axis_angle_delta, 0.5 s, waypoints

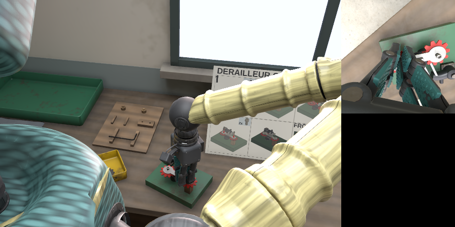R 530 -179 97, 0 0 -100, 83 56 0, 6. Camera -182 -251 897, 77 12 -62, 15 -99 -1

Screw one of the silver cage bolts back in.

position: -0.1 0.0 0.1; rotation: 0.05 0.02 1.00 0.5; gripper: 2.2
